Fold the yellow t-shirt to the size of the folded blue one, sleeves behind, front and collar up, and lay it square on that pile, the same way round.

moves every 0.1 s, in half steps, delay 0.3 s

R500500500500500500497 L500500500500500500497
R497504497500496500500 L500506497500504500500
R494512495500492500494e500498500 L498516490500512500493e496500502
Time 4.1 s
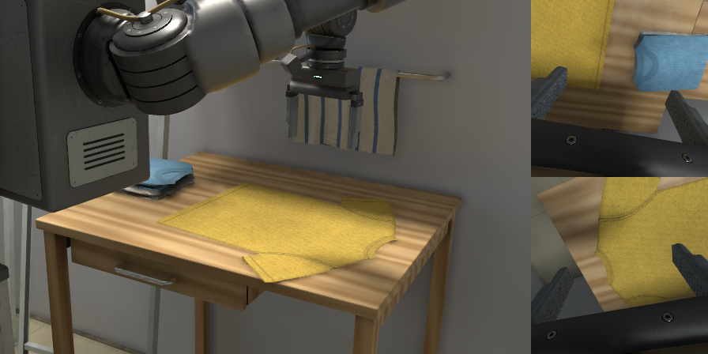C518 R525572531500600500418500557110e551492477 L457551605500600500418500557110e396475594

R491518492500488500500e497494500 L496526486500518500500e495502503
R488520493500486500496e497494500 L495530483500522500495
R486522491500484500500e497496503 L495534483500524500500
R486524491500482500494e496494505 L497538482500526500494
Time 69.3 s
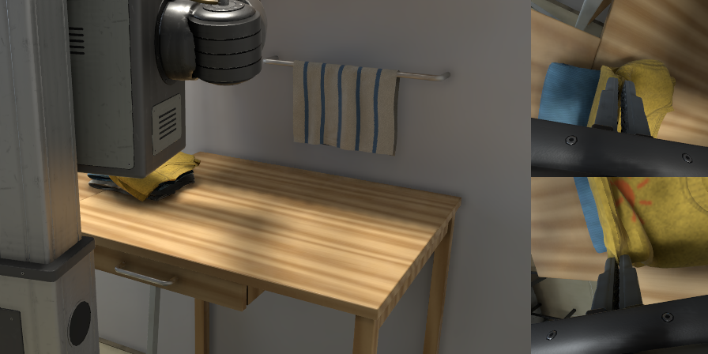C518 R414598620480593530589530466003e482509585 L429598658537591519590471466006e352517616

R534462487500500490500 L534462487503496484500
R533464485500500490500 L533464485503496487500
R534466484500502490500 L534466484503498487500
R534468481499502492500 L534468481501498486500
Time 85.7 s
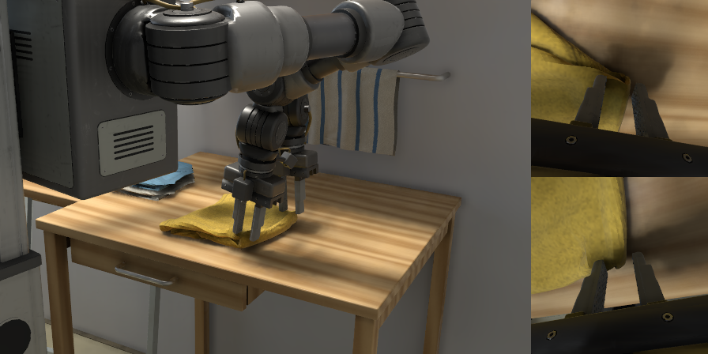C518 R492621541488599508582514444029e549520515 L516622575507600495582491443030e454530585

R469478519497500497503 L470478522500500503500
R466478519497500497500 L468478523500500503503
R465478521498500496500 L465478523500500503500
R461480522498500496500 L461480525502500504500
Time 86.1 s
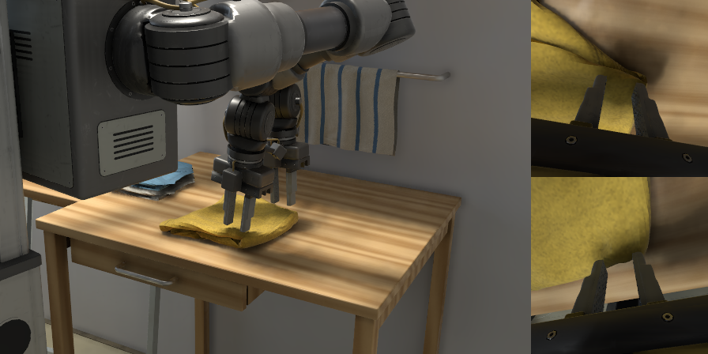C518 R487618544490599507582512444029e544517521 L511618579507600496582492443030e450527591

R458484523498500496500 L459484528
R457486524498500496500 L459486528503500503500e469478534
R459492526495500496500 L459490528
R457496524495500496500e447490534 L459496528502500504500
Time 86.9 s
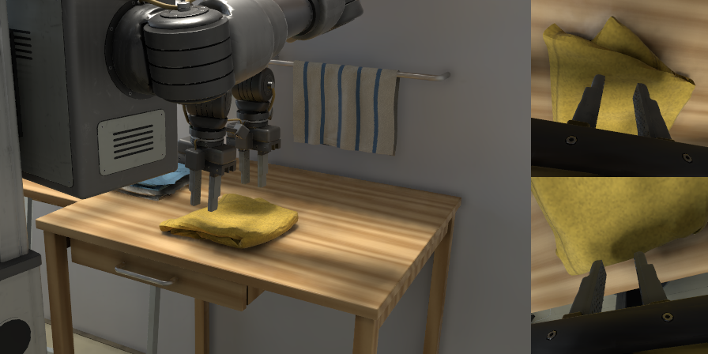C518 R471612554496600503582505443032e525512535 L495612590503600498582497443033e439520604

R468508518498500499500 L470510522
R472510516497500497500 L472510521
R476510514 L476508517500500503500
R480508512500500497500 L479508514
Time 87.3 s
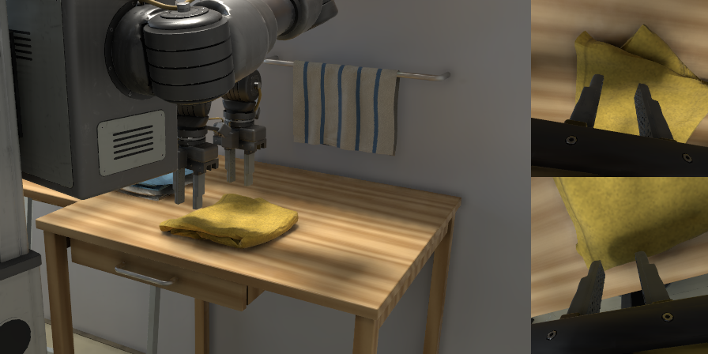C518 R463613559498600501582502443035e515512541 L487613595501600500582499443036e433520609

R488504506
L496502502
hold
hold
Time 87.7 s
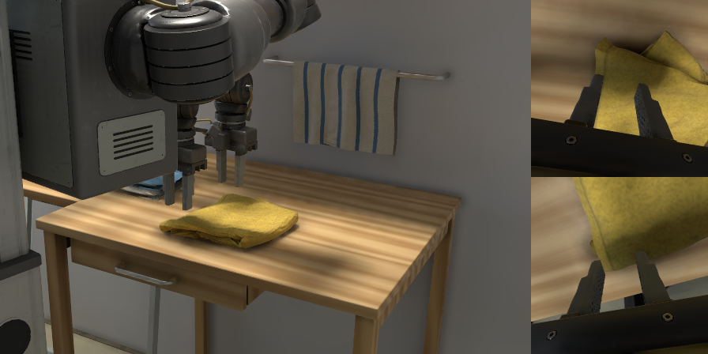C518 R458615561500600500582500443035e508514544 L482615599500600500582500443036e429521612

R500506500 L499506502
R498512499500500500503 L499512504
R497516497 L501518506
R497520497 L502520507500500500503
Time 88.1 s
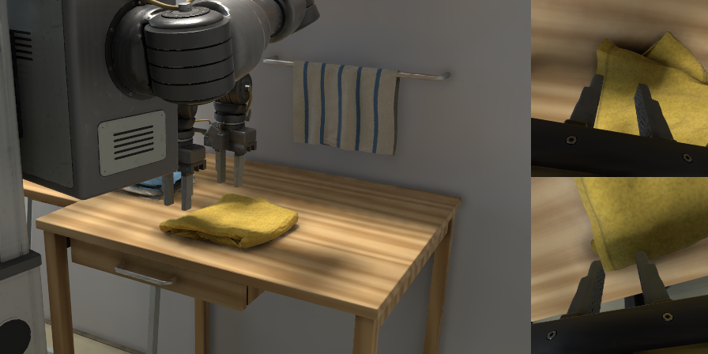C518 R458615561500600500582500443035e507514544 L482615599500600500582500443036e428521613

R495524496 L502522507
R495524496 L501524506
R495524496 L501526506
R495526496 L501526508
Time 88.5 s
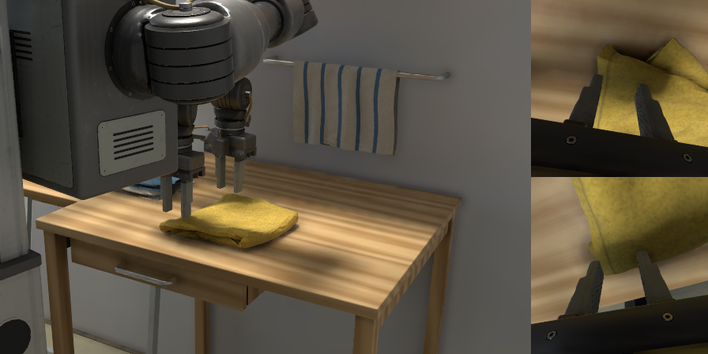C518 R457619561500600500582500443038e507517545 L482619600500600500582500443039e429524613

R495524496 L501524508
R497522497e500524503 L499522507
R497518497e502528501 L501518506
R497516497e504530498 L502514504
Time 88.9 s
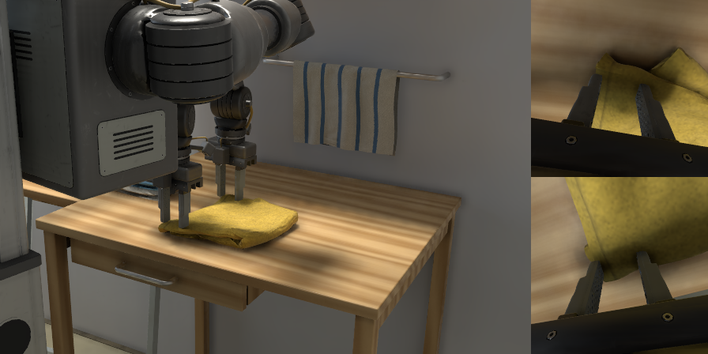C518 R456625560500600500582500443038e505522545 L482625602500600500582500443039e429527612

L500510503
R500508497
hold
hold
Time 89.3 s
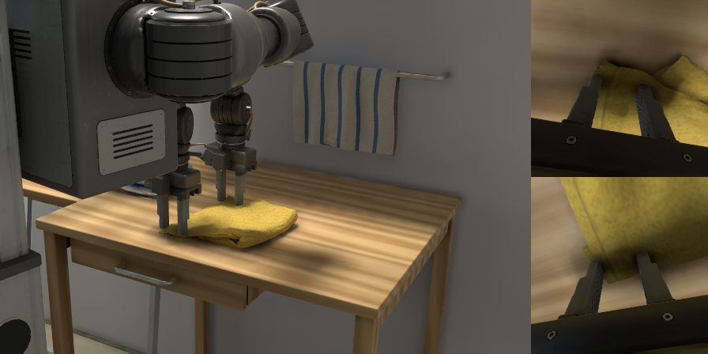C518 R456627560501600500582500443038e506527545 L483627602500600500582500443039e429530612

R500504497499500502496 L502504501502500501495
R501502498499500502490 L502502501502500501490
hold
R500502500500502503497 L499502502502500501497
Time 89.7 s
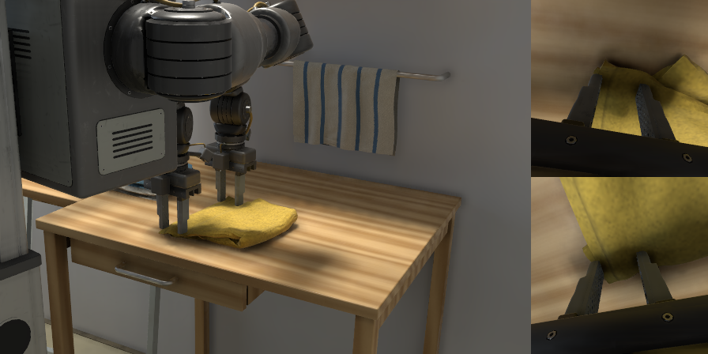C518 R456627560501600500582499443038e505527545 L482627603501600499582499443039e429530612

R500504500500500503490 L499502502
hold
R499504502500500500509
R499504502500500500503 L499504502502498501496
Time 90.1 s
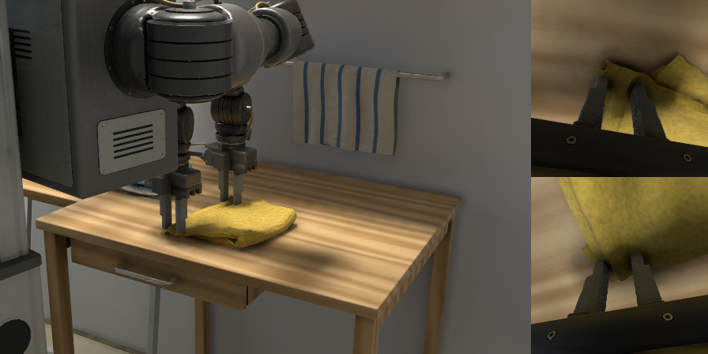C518 R456627559500600500582500443020e506527545 L483627602500600500582499443026e429530612

R500504500
L500502500500500500500
hold
hold
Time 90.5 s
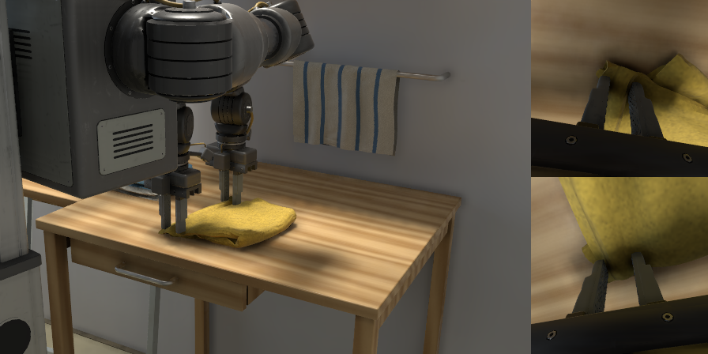C518 R456627560501600500582500443024e506527545 L483627602500600500582500443023e430530612

R500504500499500502493 L499504502502500501493
hold
R500504500 L500502500
R500504500500500500494 L500502500499500502495
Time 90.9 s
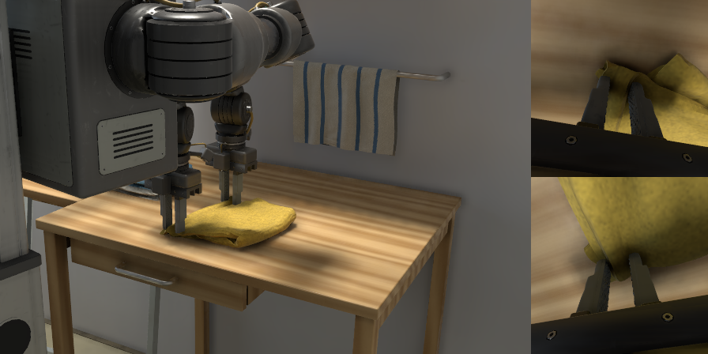C518 R456627559501600500583500444017e506527545 L483627602501600500582499443017e429530612

hold
R501504498 L500504500
hold
R500504500502502501495 L500504500500500500496
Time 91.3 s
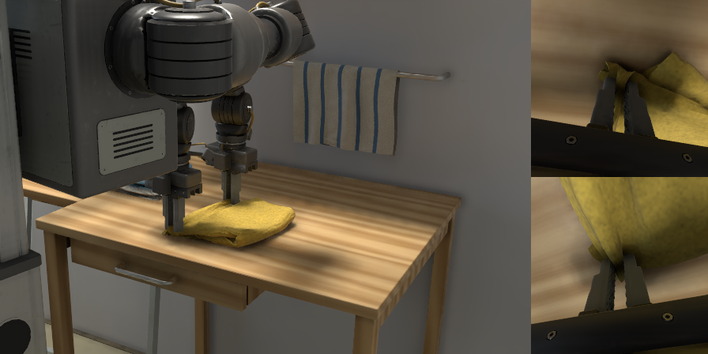C518 R456627559500600500583499444012e506527545 L483627602500600500582500443011e430530612

R500504500
hold
hold
R501504498
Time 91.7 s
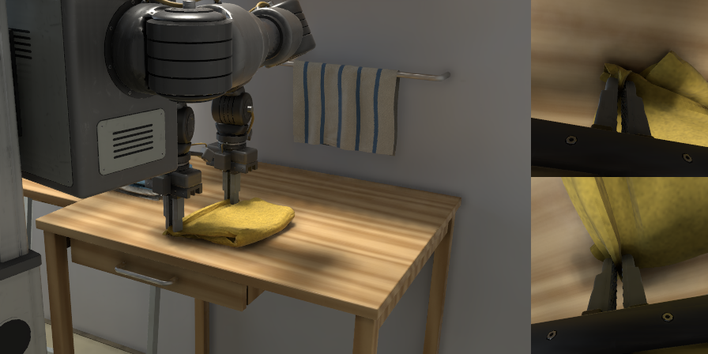C518 R456627559500600500582500443008e506527545 L483627602500600499582499443006e430530611

hold
L502504501
hold
L500504500
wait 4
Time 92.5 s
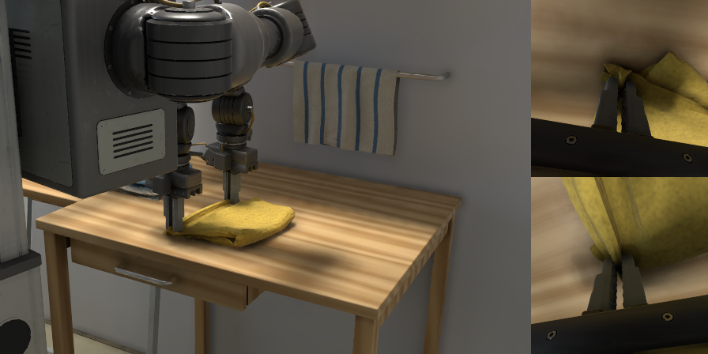C518 R456627559500600501582500443008e507527545 L483627602500600499582499443006e430530611

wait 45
R504494498 L504492498
R507482495 L507480495500500497500
R509474492 L511472493498500496500
R509472492 L509468492497500495500
R509470492 L509468492497500495500
R512468492 L512468492497500495500
R513468490 L516466490497500495500
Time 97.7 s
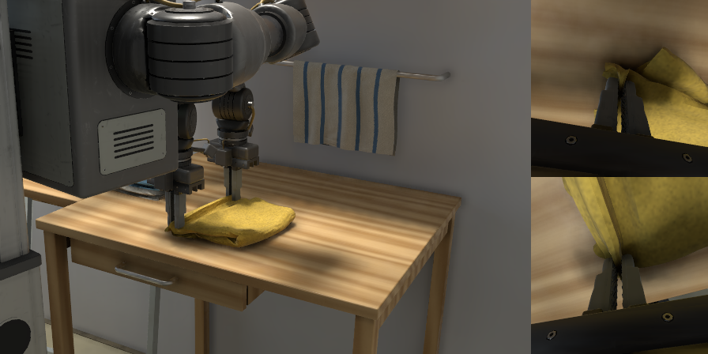C518 R458624558500600500582500443007e508524544 L485624601502600499582498443006e429528612

R516466490 L517466488497500495500e499472502
R519466487 L519466487498500493500e497474500
R520466485500498503500e523470485 L520466485499500492500
R521466484 L521466484499498492500
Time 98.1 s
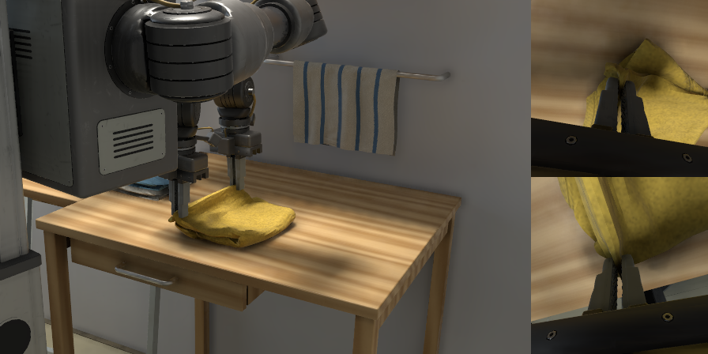C518 R460617557500600501582500443007e512519543 L487617600506600496582493443006e428524613

R524466483 L527464483499498492500
R526470480 L526470480499500492500
R528466481500502503500 L528468481498500490500
R526468480 L526468480498500490500
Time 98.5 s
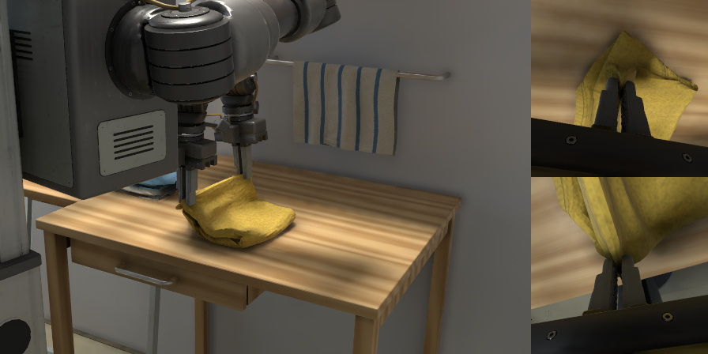C518 R464609554499600501582502443007e517512540 L491609597512599495582488444006e428518613

R528470479502500501500 L528470481498500490500
R529472480502498501500 L529470480498500490500
R529474480502500504500 L528472481498498490500
R529474480 L529472480499498489500
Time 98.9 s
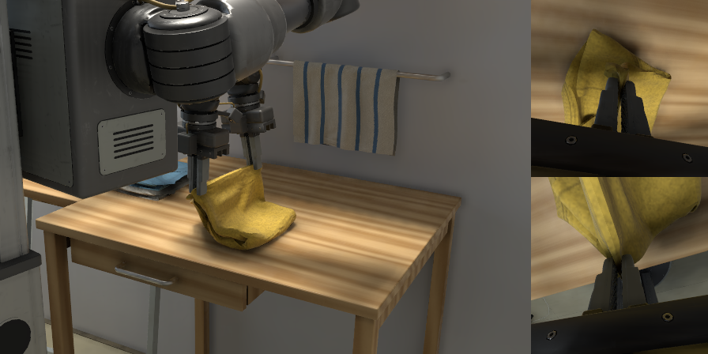C518 R470603550497600501582503443007e524507535 L497603593518598494581482444006e428516612

R529474480500500503500 L529476480499498489500
R526476480502500501500 L528478479498500490500
R526476480503500503500 L528476479498500490500
R526478480 L528478481498500490500
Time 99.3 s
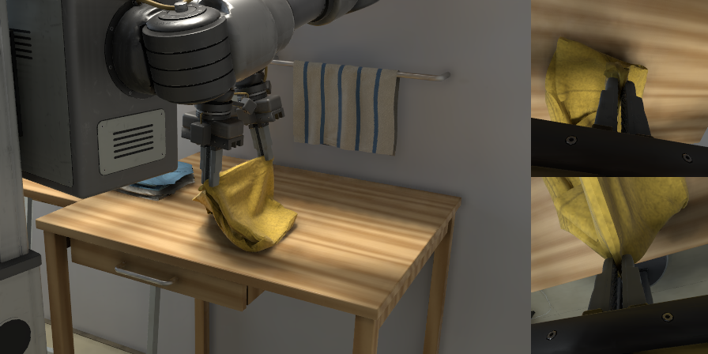C518 R476597546496600503582505443007e532503528 L503597589525597493580475445006e429514611

R528482481500500503500 L528480481499498492500
R528484481500500503500 L526482480498498493500
R525484482502500504500 L525482482498500493500
R524484483e525484463 L524486483498500493500
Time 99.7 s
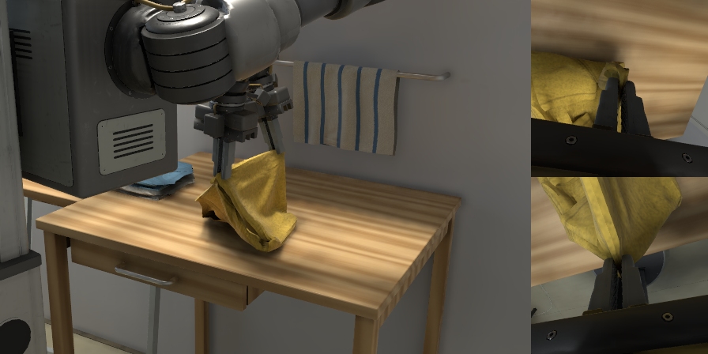C518 R482592541494600504582508443007e539499521 L509592584532594492578469446006e431513610

R521486484 L521486486498500493500
R513492490500500500500 L512492492
L504496498500498497500
hold
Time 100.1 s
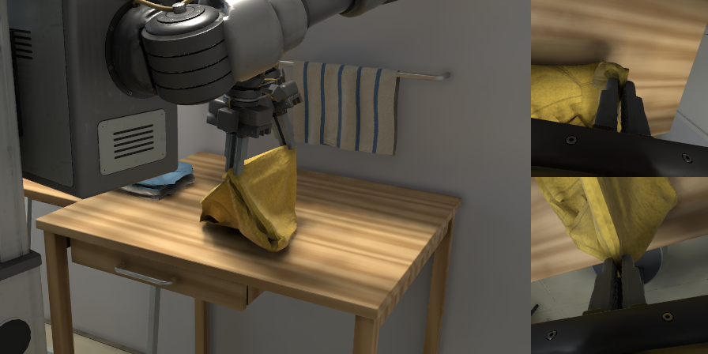C518 R487589538492599506582510443007e545497513 L514589580536593491577464447006e433512608

hold
hold
hold
hold
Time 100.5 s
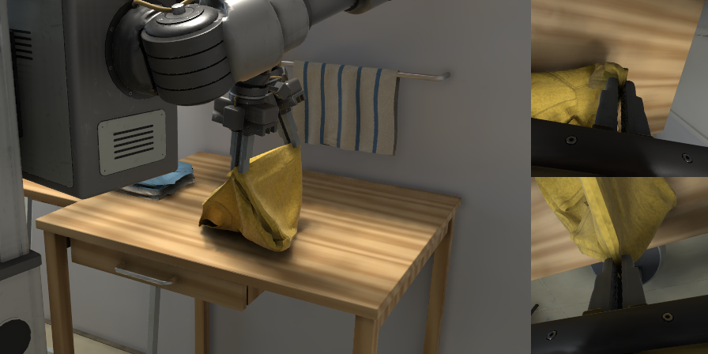C518 R489588537492599506582510443007e547496510 L516588579539592490576462448006e433512608

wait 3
R490502502 L490504502500502503500
R481506508 L481508508502502504500
R476510511 L476510511501500506500
R473512514500500497500 L474510513501500506500
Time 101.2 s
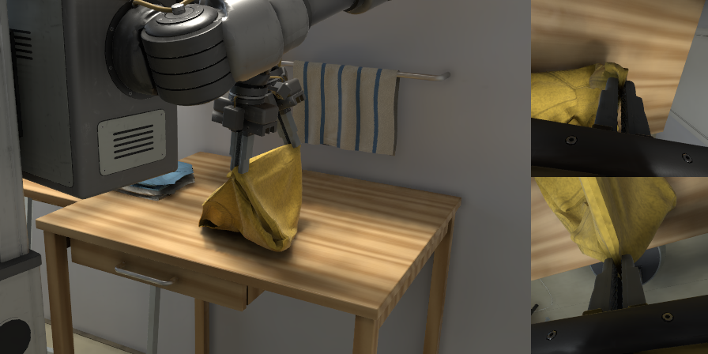C518 R489588537492599506582510443007e547496510 L516588579539592490576462448006e433512608

R471512513 L471514513502502507500
R470514512498500499500 L471516513502502507500
R469516513498500499500 L470516514501500508500
R469518513498500499500 L469518513501500508500
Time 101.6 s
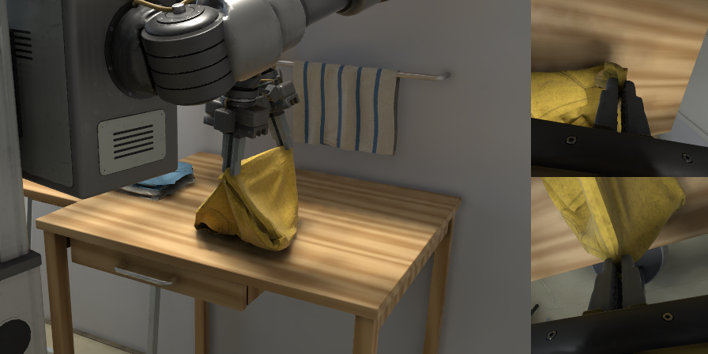C518 R485590539492600505582509443007e543497516 L512590581535593490577465447006e431513609

R467520515498500496500 L466520513501502508500
R467522515 L465522515502502510500
R465524515498500499500 L466524516502502510500
R465526515498500499500 L467526515502500510500
